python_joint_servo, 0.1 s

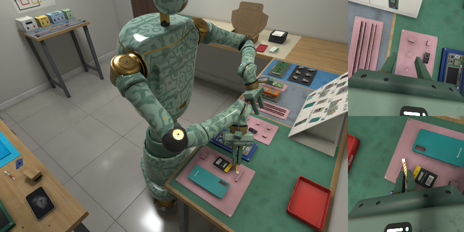R joints 71 17 -83 92 94 -141 0, 512 -127 56, 29 -44 -85, -83 -55 0, 7. L joints 65 54 -77 126 67 -94 -81, 474 210 80, 50 -2 -87, -4 -100 0, 50. Torso joints 324. Base. Camera 629 -642 752, -48 57 -67, 79 61 -4
right.servo_j([1.240, 0.294, -1.446, 1.605, 1.642, -2.468, 0.008])
right.gripper.move(0.007)
left.servo_j([1.127, 0.936, -1.340, 2.196, 1.163, -1.643, -1.418])
left.gripper.move(0.050)
torso.move(0.324)
base.move(0.000, 0.000, 0.000)

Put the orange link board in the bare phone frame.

right.servo_j([1.217, 0.290, -1.465, 1.707, 1.588, -2.456, -0.071])
